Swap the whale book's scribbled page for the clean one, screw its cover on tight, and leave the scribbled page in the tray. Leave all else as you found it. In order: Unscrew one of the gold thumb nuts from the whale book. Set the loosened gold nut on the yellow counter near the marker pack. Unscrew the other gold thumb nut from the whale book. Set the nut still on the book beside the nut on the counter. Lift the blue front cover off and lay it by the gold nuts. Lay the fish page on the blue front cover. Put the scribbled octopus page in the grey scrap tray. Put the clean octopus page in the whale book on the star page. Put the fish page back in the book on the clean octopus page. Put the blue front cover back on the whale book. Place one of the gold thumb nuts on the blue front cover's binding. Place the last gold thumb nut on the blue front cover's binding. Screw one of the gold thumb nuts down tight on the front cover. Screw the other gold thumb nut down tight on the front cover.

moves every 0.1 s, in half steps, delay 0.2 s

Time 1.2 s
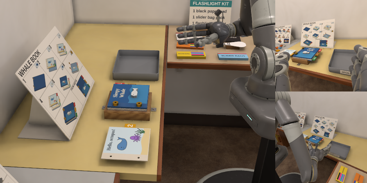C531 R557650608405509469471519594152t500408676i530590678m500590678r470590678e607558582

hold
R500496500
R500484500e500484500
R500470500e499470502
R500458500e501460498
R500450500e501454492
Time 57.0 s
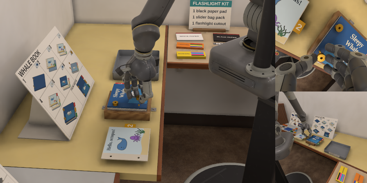C531 R504672532492599514452484586017t500479676i530518677m500520679r470518677e563521526

hold
hold
hold
hold
R498500499
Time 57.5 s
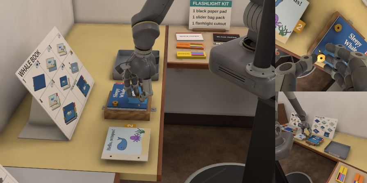C531 R504671533492599514452484586017t500479676i530519678m500520678r470518677e564521526

hold
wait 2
R506498546498502499500
R511498594496504498500
R512500610
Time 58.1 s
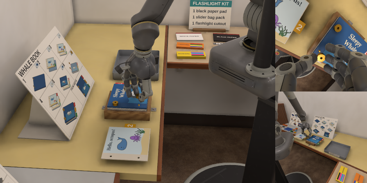C531 R503671532492599514452484586017t500479676i530519678m500520678r470518677e564521526

R512500606496502498500
R511498603496504498500
R511498608t500505498i500499499
R511498608498502499500t500504499
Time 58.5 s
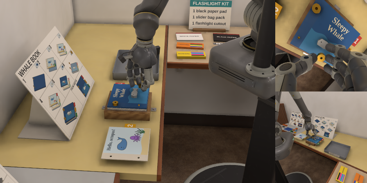C531 R506671554494599511454487588017t500479676i530519678m500520678r470518677e563519539

R510498605498504499500t500503499i500501500
R510498605498504499500
R512498606499504497500
R510498605498504499500
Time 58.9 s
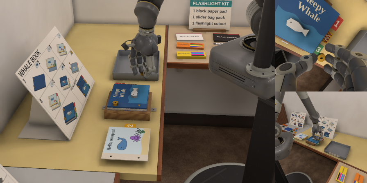C531 R508671581495599509456490589017t500479676i530518677m500520678r470518677e562520556

R510500605496502498500
R512500606496502498500
R512498606498504499500
R511498603498504499500
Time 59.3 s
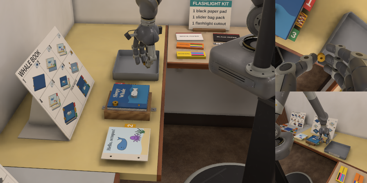C531 R510670602496600507458492590017t500479676i530519677m500520678r470518677e562522566

R510500605498502499500
R512500606498502499500
R512498606498504499500
R510498605498504499500
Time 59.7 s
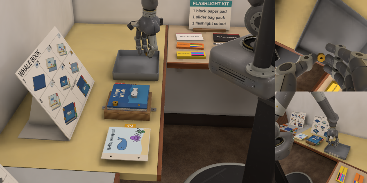C531 R513670629498600504460495591017t500479676i530519677m500520678r470518677e562528583

R510500605498502499500
R510500605498502499500
R510500605498504499500
R512510602498504499500
